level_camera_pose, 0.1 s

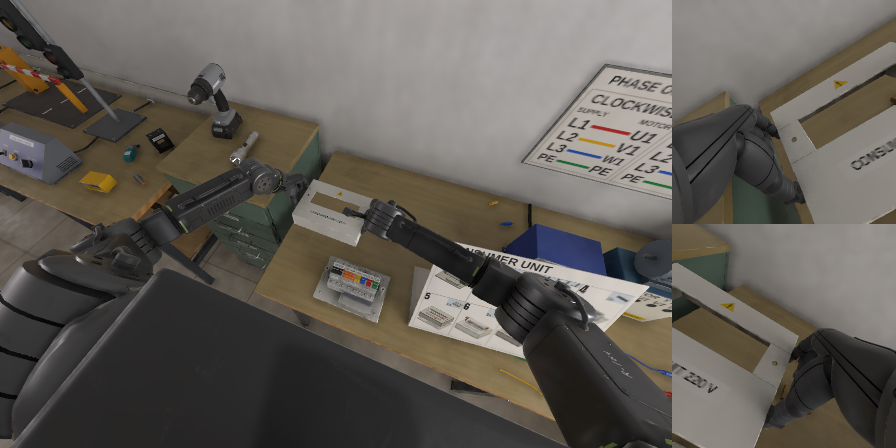R 89 610 393, -23 97 10, 40 1 92, 46, tips 8 -1 105, 10 79 105, 5 37 62, -8 33 55, -17 33 49. L -102 608 475, 24 97 -10, -39 0 -92, 44, tips 8 -1 105, 10 -79 106, 5 -37 60, -8 -34 53, -18 -33 48. Base. Head 22 58. Camera 1553, 0 85 53, 100 0 0
R522653348477597510540501592046t500500500i500500500m500500500r500500500l500500500 L475652369524597490461500408044t500500500i500500500m500500500r500500500l500500500 B500500500 E500500

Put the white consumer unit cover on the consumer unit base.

R521652348476597510540500592050t505498500i503502500 L475652368524596490461500408043t504500500i503501500m500500498r500500498l500500499 E499500
